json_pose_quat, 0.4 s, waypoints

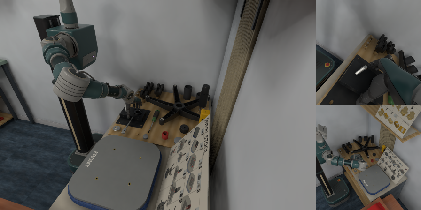R 374 -29 769, 0 -1 -100, 1 100 -1, 96, tips 15 -12 123, 21 106 124, 4 106 125, -13 107 122, -28 104 102. Base. Camera 741 -842 1429, -20 80 -57, 97 25 2
{"arm": {"position": [0.374, -0.029, 0.769], "rotation": [0.001, -0.003, -1.000, 0.004], "gripper": 0.096, "thumb": [0.015, -0.012, 0.123], "index": [0.021, 0.106, 0.124], "middle": [0.004, 0.106, 0.125], "ring": [-0.013, 0.107, 0.122], "little": [-0.028, 0.104, 0.102]}, "base": [0.000, 0.000, 0.000]}

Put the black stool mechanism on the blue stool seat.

{"arm": {"position": [0.373, -0.029, 0.748], "rotation": [-0.001, -0.003, -1.000, 0.002]}}
